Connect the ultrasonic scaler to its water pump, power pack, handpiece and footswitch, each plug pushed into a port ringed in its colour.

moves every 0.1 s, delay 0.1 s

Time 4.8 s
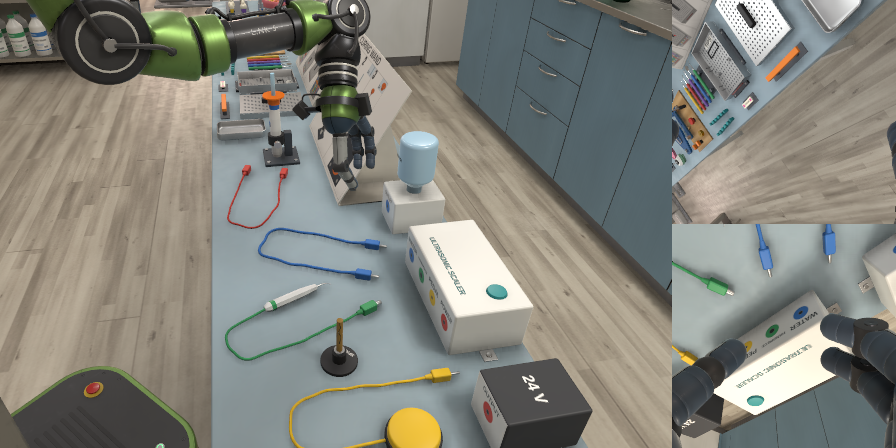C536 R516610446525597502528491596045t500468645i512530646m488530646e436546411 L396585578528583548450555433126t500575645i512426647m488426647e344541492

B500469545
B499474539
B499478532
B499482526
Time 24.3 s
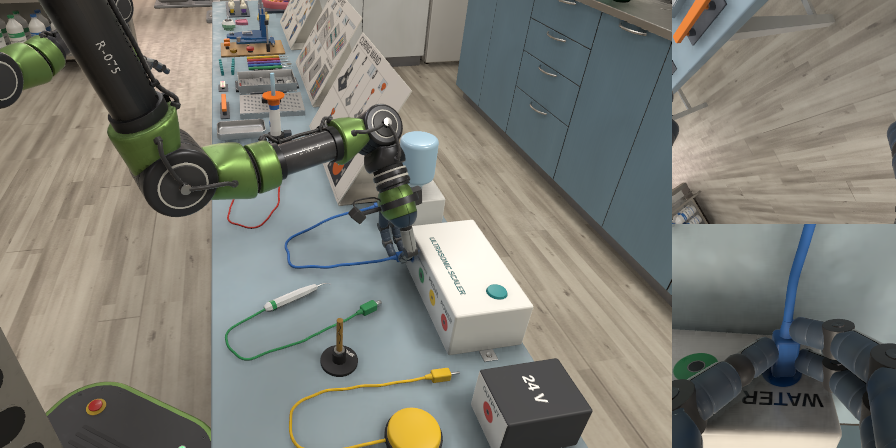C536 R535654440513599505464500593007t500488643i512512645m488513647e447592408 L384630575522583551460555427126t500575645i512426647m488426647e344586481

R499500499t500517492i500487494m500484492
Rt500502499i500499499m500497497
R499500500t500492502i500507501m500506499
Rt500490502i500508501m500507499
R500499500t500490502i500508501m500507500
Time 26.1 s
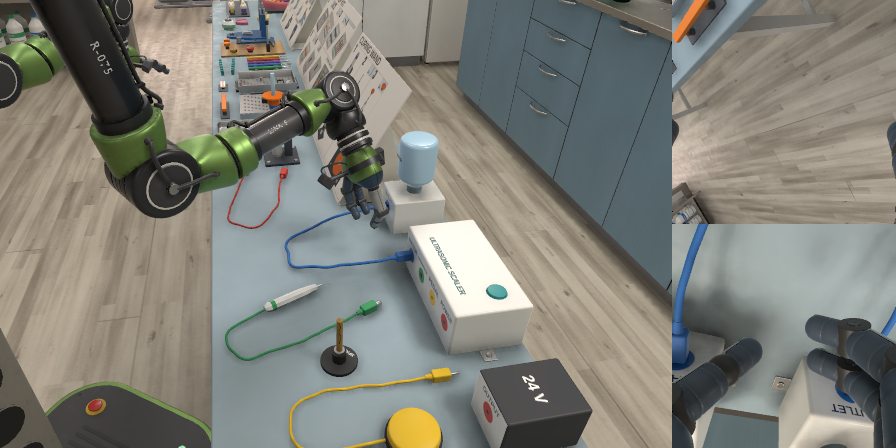C536 R517645462513599509442500582027t500478645i512522647m488521647e440593409 L384630575522583551460555427126t500575645i512426647m488426647e344586481

R463499552501482500500
R463499552501482500500
R464499552501482500500
R464500553501483500500
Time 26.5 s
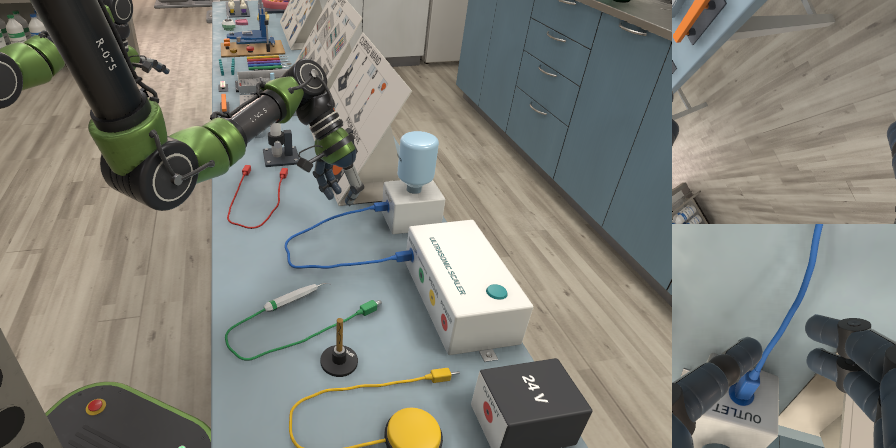C536 R505645480511599511426500567027t500478645i512522647m488521647e439593413 L384630575522583551460555427126t500575645i512426647m488426647e344586481

R464500553501483500500
R463499553501483500500
R464499552501482500500
R464499552501482500500
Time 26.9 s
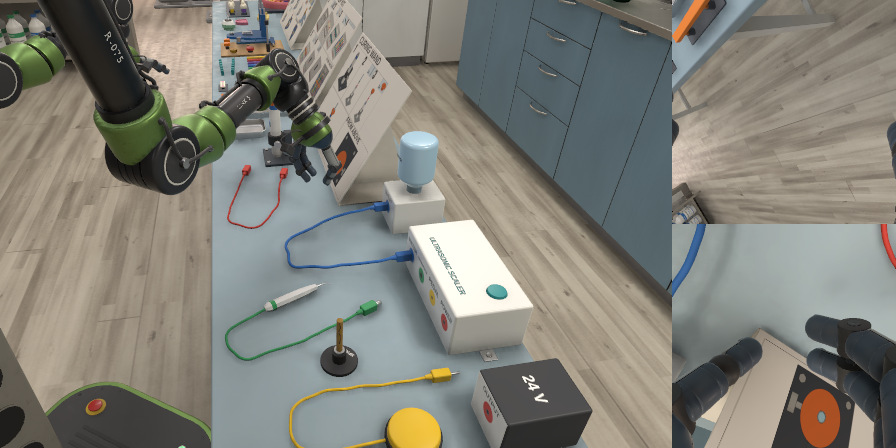C536 R492645499509599514414501551027t500478645i512522647m488521647e438591421 L384630575522583551460555427126t500575645i512426647m488426647e344586480

R464499552501482500500
R464499552501483500500
R464500552501483501500
R467507548501483501500
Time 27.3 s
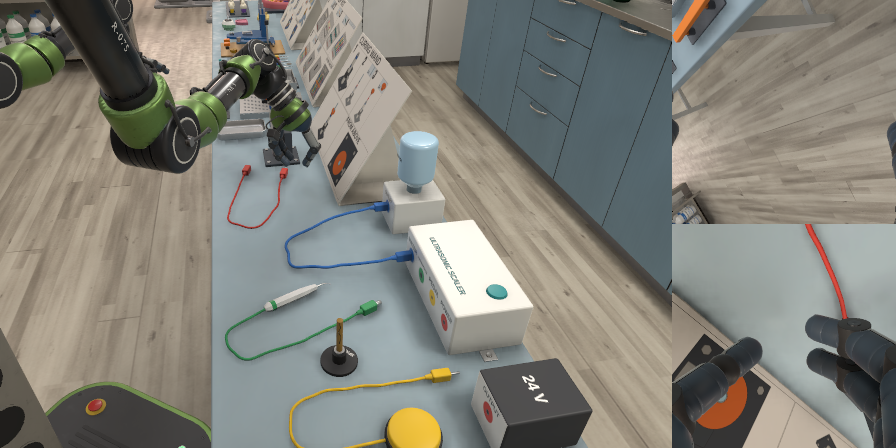C536 R480645518506599516405501532027t500478645i512522647m488521647e437588431 L384630575522583551460555427126t500575645i512426647m488426647e344586480

R471517541501483500500
R479521528501486500500
R488515515
hold
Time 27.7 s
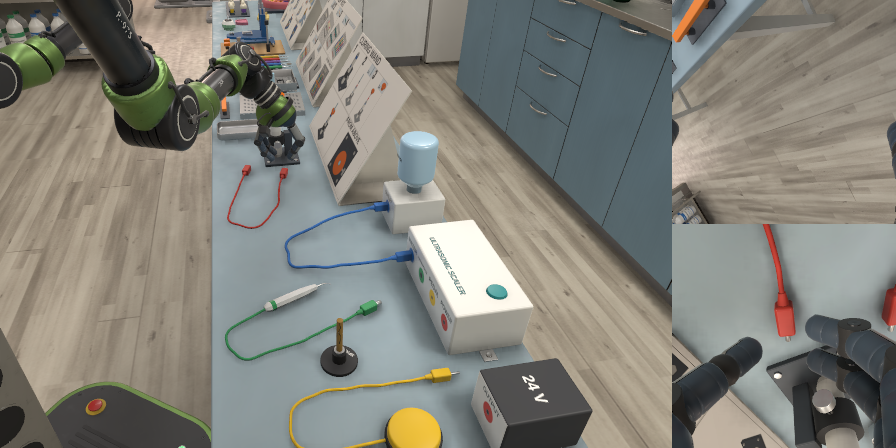C536 R472651530503599517401500515027t500478645i512522647m488521647e436585438 L384630575522583551460555427126t500575645i512426647m488426647e344586480

R499501499501499500500
hold
hold
R503509500
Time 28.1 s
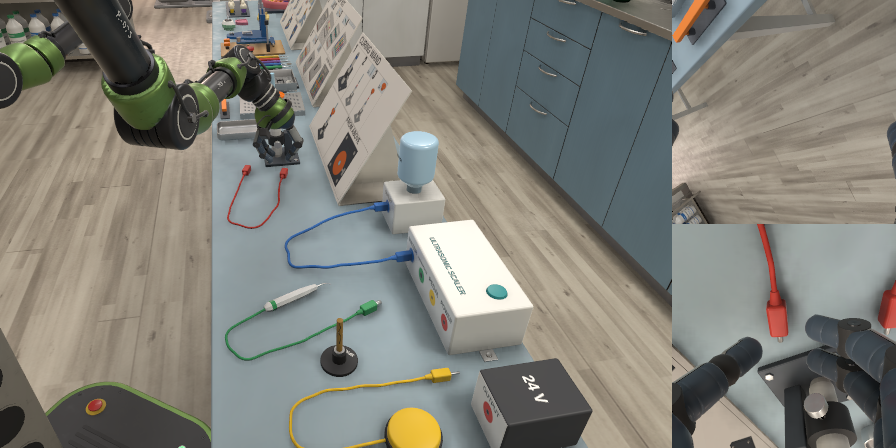C536 R472651530503598517401500514027t500478645i512522647m488521647e436585438 L384630575522583551460555427126t500575645i512426647m488426647e344586480

R506520501
R506525501
R504524500
R501518500
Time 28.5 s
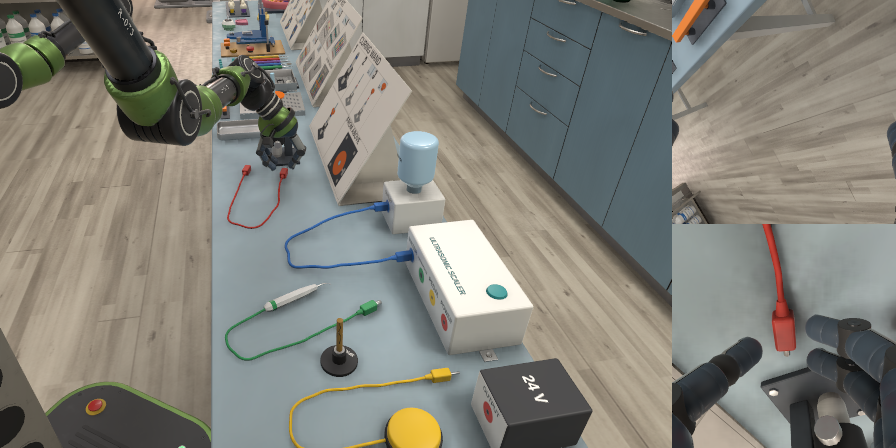C536 R473660530503598517401500514027t500478645i512522647m488521647e437584440 L384630575522583551460555427126t500575645i512426647m488426647e344586480

R500513499
R500507499
R500503498
hold
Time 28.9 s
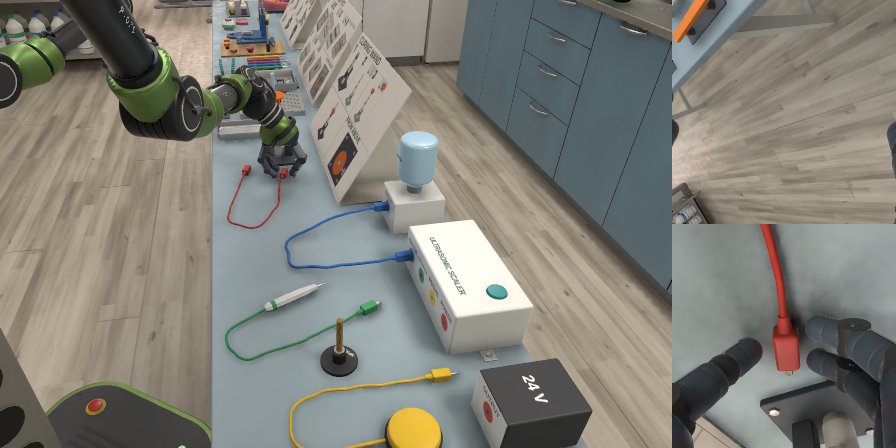C536 R473662530503598517401500514027t500478645i512522647m488521647e437583442 L384630575522583551460555427126t500575645i512426647m488426647e344586480

Rt500504500i500495500m500496500
Rm500495500
Rt500504500i500495500m500495500
Rt500504500i500494500m500495500
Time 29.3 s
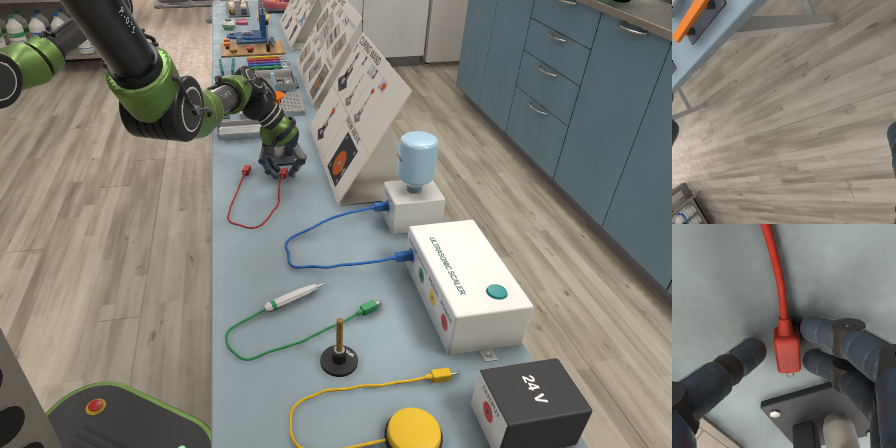C536 R473662530503598517401500514019t500481645i512517647m488517647e437583441 L384630575522583551460555427126t500575645i512426647m488426647e344586480

Rt500504500i500494500m500495500
Rt500504500i500494500m500495500
Rt500499500i500499500m500495500
Rt500506498i500495498m500496498
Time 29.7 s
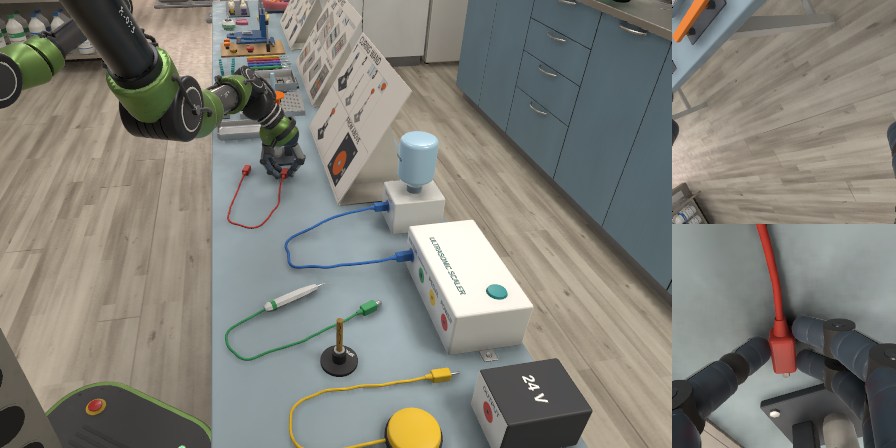C536 R473662530503598517401500514013t500483646i512514647m488514647e437583441 L384630575522583551460555427126t500575645i512426647m488426647e344586480

Rt500517492i500487494m500488494
Rt500527486i500480490m500482491
Rt500527485i500478489m500479490
Rt500521490i500482492m500483493
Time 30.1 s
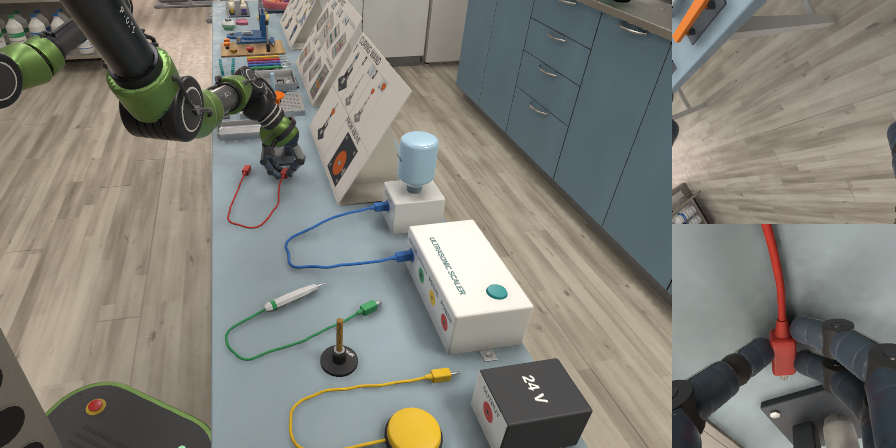C536 R473663530503598517401500514009t500487644i512512646m488512646e437583441 L384630575522583551460555427126t500575645i512426647m488426647e344586480

Rt500517493i500484493m500485494
Rt500517493
hold
hold
